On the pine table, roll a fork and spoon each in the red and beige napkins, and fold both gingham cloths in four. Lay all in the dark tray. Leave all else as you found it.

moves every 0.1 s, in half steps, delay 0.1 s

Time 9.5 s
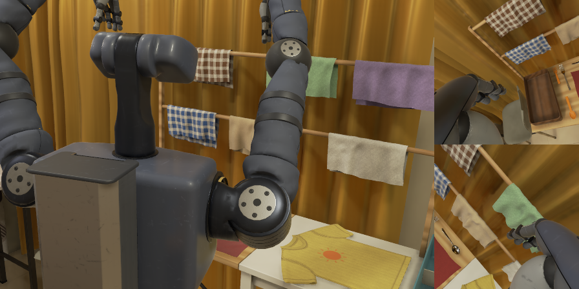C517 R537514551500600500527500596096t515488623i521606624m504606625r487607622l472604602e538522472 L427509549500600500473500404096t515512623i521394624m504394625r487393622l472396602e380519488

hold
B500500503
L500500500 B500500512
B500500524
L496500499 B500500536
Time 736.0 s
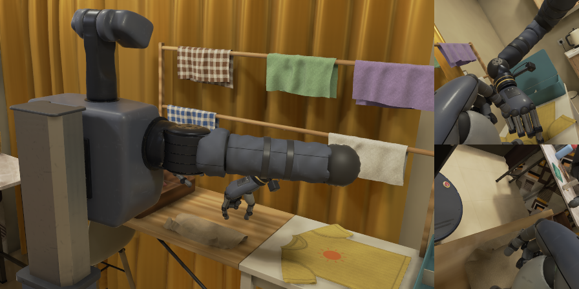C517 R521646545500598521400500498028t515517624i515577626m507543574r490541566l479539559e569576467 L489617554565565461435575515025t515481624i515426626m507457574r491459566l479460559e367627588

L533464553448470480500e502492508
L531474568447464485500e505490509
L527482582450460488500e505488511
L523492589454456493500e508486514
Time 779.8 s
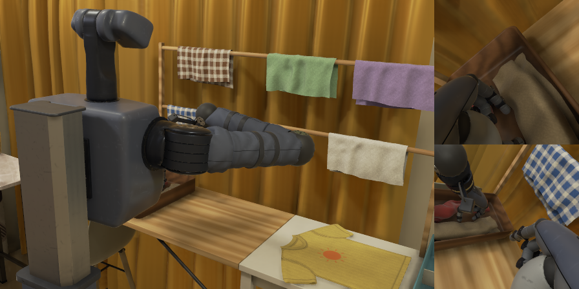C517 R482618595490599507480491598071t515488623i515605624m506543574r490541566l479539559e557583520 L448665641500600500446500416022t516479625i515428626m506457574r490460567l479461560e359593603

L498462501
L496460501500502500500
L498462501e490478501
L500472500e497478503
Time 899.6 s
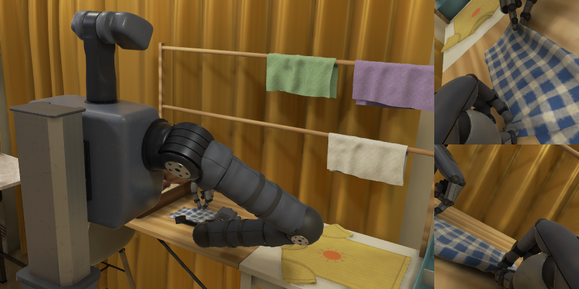C517 R514668569517575564543436564000t514538624i517551626m507545563r490543556l478542551e556619479 L493670615503600498420504560000t516464622i517443623m507456568r491460561l479461555e413582606

L503504497t500497500m500500497r499499497l500499498
L503504497t500495499i500505499m500500497l500499498e496508499
L503504497m500499498e494512500
L503504497t501494499i501505499r500499499l500499499e496512499
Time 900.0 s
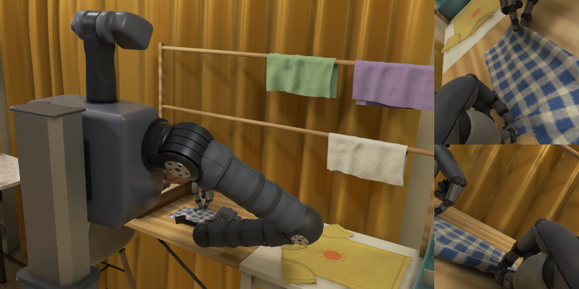C517 R514668569517575564543436564000t514538624i517551626m507545563r490543556l478542551e556619479 L494670614503600498420504560000t516462622i517445623m507456564r490459557l479459552e413583606

L503504497i501505498m500499499e504504499
L503504497t501493498i501506498r500498499e504502499
L503506497t501492498
L503506497
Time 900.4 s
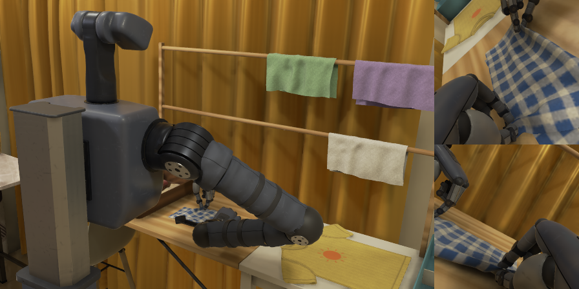C517 R514668569517575564543436564000t514538624i517551626m507545563r490543556l478542551e556619479 L495670614503600498420504560000t516461622i517445623m507455563r490458556l478459551e413584606

L503506495
L503506495i501507498
hold
hold
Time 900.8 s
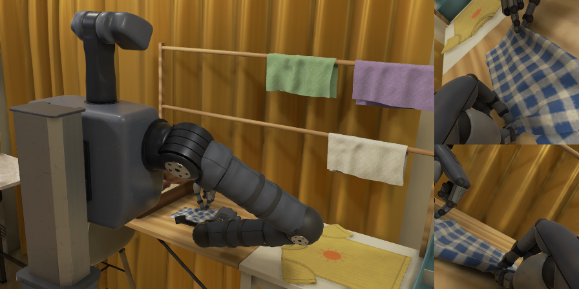C517 R514668569517575564543436564000t514538624i517551626m507545563r490543556l478542551e557619479 L495670613503600498420504560000t515461623i516445624m507455563r490457556l478458551e413584606

Lt501492497i501508497
L500506500
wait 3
L500502500499500502500
L500498500499500504500
L498492499497500505500
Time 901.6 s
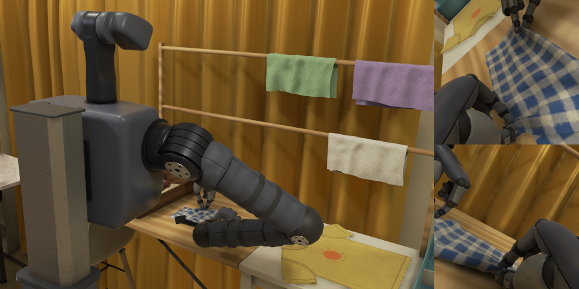C517 R514668569517575564543436564000t514538624i517551626m507545563r490543556l478542551e557619479 L495670613502600498420503560000t515461623i516446624m507455563r490457556l478458551e413584605

L495486497498498507500
L496484499498498507500e496498501
L496484499495498506500
L493486498493498506500
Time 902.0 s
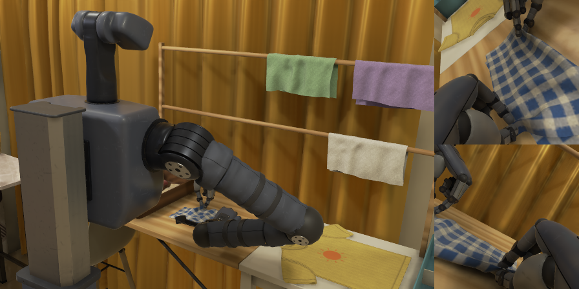C517 R514668569517575564543436564000t514538624i517551626m507545563r490543556l478542551e557619479 L494667613497600496419500559000t515461623i516446624m507455563r490457556l478458551e414583606

L493486496492496507500
L492486494490496507500
L489486493490496507500
L489488491490494507500
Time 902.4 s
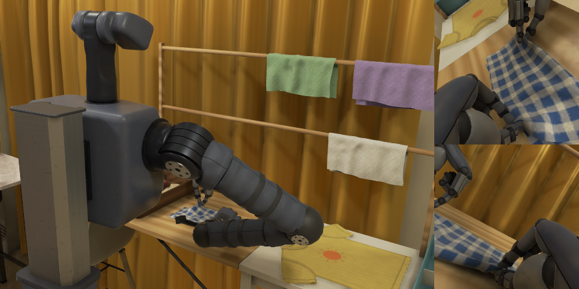C517 R514668569517575564543436564000t514538624i517551626m507545563r490543556l478542551e556619479 L492664611492599489418500557000t515461623i516446624m507455563r490457556l478458551e413582606

L486488489488494508500
L486490488488494508500
L486490488490494507500
L486492488491494505500
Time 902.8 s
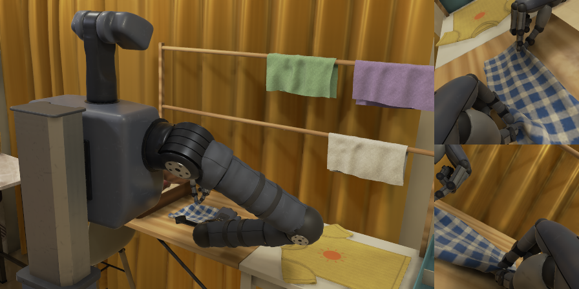C517 R514668569517575564543436564000t514538624i517551626m507545563r490543556l478542551e556619479 L489661609487597480415500553000t515461623i516446624m507455563r490457556l478458551e412580606

L485494486491494505500
L485498486491492505500
L485498486493492504500
L483498484493492504500
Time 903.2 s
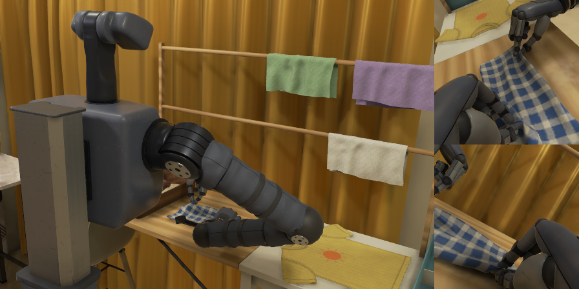C517 R514668569517575564543436564000t514538624i517551626m507545563r490543556l478542551e556619479 L486660605485595473412500548000t515461623i516446624m507455563r490457556l478458551e409579607

L482498482493492504500
L483500484494492502500
L485500486496492501500
L488500489496494501500
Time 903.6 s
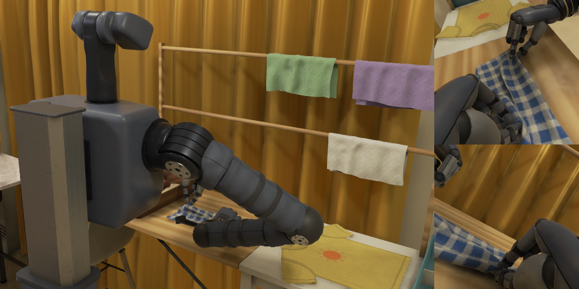C517 R514668569517575564543436564000t514538624i517551626m507545563r490543556l478542551e556619479 L482660602485593467409500542000t515461623i516446624m507455563r490457556l478458551e405578609

L493498492
L497500497498498501500
hold
hold
